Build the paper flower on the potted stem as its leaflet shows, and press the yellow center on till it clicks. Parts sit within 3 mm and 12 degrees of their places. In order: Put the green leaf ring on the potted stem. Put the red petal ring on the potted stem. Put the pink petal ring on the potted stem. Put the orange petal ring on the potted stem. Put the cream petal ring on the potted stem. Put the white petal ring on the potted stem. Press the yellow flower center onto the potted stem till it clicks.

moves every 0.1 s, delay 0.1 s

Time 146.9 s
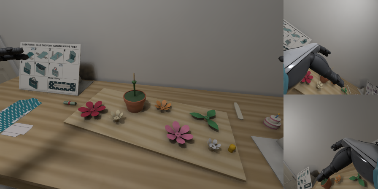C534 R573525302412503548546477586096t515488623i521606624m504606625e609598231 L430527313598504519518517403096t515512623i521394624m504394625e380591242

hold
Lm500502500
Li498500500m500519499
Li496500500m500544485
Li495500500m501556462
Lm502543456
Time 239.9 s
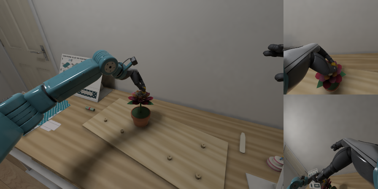C534 R576526316412503548546477586096t515488623i521606624m504606625e617591231 L502577380558582495493499400006t515469624i516441626m507455563e421559310

L492499509
hold
hold
hold
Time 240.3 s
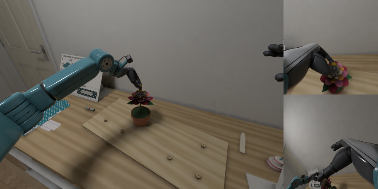C534 R576526316412503548546477586096t515488623i521606624m504606625e617591231 L500577382558582495493499400006t515469624i516441626m507455563e421558310

L500502500
L500504500
L500506500
L500506501
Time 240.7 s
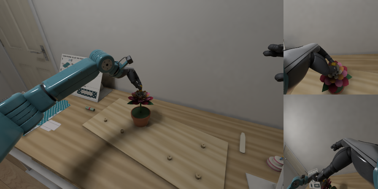C534 R576526316412503548546477586096t515488623i521606624m504606625e617591231 L500578382557582496494499400006t515469624i516441626m507455563e421559310

L500506501
L501506500
L501506499
L500505500t502487496
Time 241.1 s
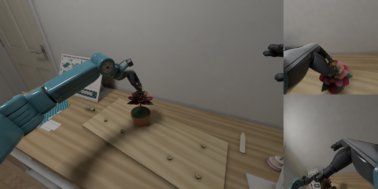C534 R576526316412503548546477586096t515488623i521606624m504606625e617591231 L500581382557582496494499400006t515469624i516441626m507455563e421560310

L499504500
L500504500
L500503500e498498500
L500503500
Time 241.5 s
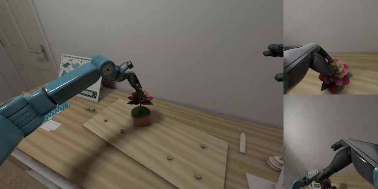C534 R576526316412503548546477586096t515488623i521606624m504606625e617591231 L500582382557582495494499400005t515469624i516441626m507455563e420561310

L500502500
L500503500
L500503500
L500504500
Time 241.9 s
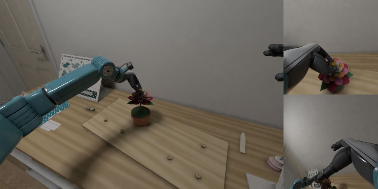C534 R576526316412503548546477586096t515488623i521606624m504606625e617591231 L500583382557582496494499400005t515469624i516441626m507455563e420561310

L500504500
L500503500
L500503500
L500504500
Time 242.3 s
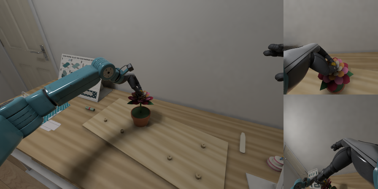C534 R576526316412503548546477586096t515488623i521606624m504606625e617591231 L500584382557582496494499400005t515469624i516441626m507455563e420561310

hold
hold
hold
L500500501
L500498501
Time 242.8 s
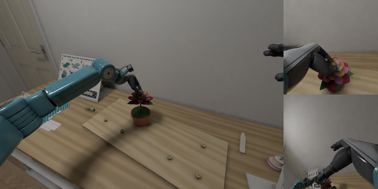C534 R576526316412503548546477586096t515488623i521606624m504606625e617591231 L500585382558582496494499400006t515469624i516442626m507455563e420562310

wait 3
L500499500
hold
hold
Lt501493499i501506498
Lt501500500i500501500
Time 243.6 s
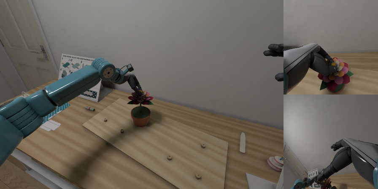C534 R576526316412503548546477586096t515488623i521606624m504606625e617591231 L500585382557582496494499400006t515469624i516442626m507455563e420562309

Lt500501500i500499500
Lt500501500i500498500
Lt500501500i500498500
L500500500500501500500t500502500i499497500
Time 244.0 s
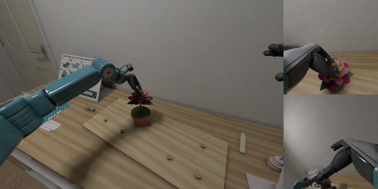C534 R576526316412503548546477586096t515488623i521606624m504606625e617591231 L500584382558582496494499400009t515472625i516440626m507455563e420561309

Lt500508500i499489500m500501504
Lt500511500i499486500
Lt500508500m500501508
Lt500503500m500500505
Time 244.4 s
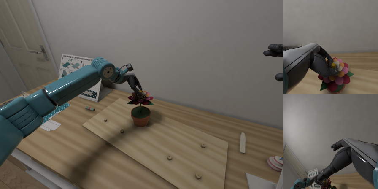C534 R576526316412503548546477586096t515488623i521606624m504606625e617591231 L500584382558582495493499400025t515481625i515427626m507456567e420561310

Lm500500506
Lm500500504
Lm500500502
Lm500500502
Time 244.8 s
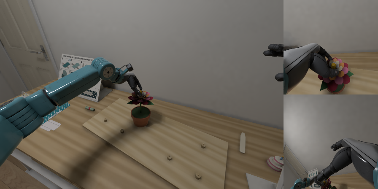C534 R576526316412503548546477586096t515488623i521606624m504606625e617591231 L500584382557582495493499400026t515481625i515425626m507456573e420561309

L500498500
L500495500
L498490500
L494484500
L487479501
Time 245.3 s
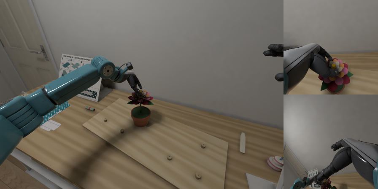C534 R576526316412503548546477586096t515488623i521606624m504606625e617591231 L500581382557582495493499400026t515481625i515425626m507456574e419560310

L479475501
L475474501
L474473502
L475475502
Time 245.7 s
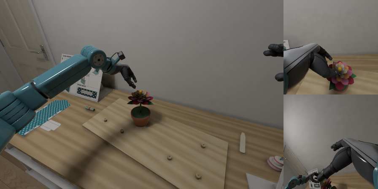C534 R576526316412503548546477586096t515488623i521606624m504606625e617591231 L491571383558582495493499400026t515481625i515425626m507456574e415555309

L476476502
L483482501
L492491500
hold
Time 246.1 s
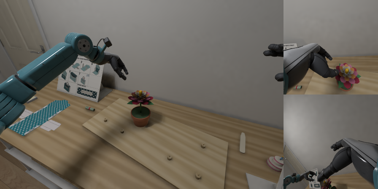C534 R576526316412503548546477586096t515488623i521606624m504606625e617591231 L482562383558582495493499400026t515481625i515425626m507456574e412552308

hold
hold
L500500500
hold
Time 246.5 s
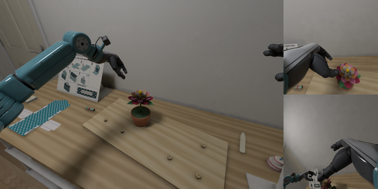C534 R576526316412503548546477586096t515488623i521606624m504606625e617591231 L482562383557582495493499400026t515481625i515425626m507456574e412552308

hold
hold
hold
hold
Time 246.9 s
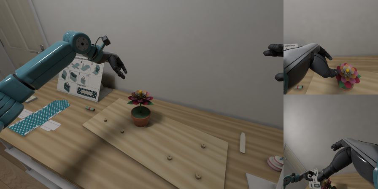C534 R576526316412503548546477586096t515488623i521606624m504606625e617591231 L482562383557582495493499400026t515481625i515425626m507456574e412552308

done
